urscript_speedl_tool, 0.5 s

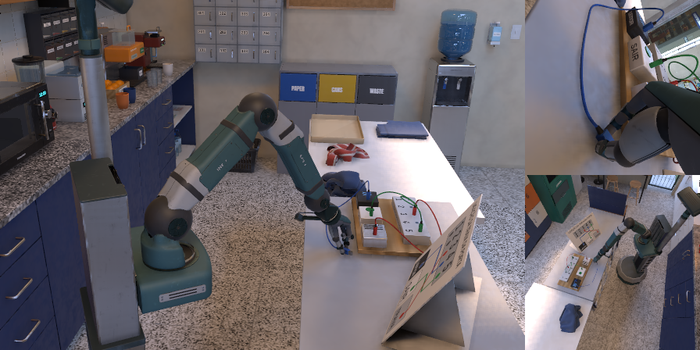R 268 840 1444, 22 96 -16, 60 0 80, 2, tips 15 35 124, 16 60 125, 7 44 71. Base. Camera 855, 0 38 93, 100 -1 0

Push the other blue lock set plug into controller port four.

speedl(in_tool([0.004, -0.002, 0.001, -0.20, -0.48, -0.46]), a=5)
rq_move(255)
set_thumb([0.000, 0.000, 0.000])
set_index([0.000, 0.000, 0.000])
set_middle([0.000, 0.000, 0.000])
set_base([0.000, 0.000, 0.000])
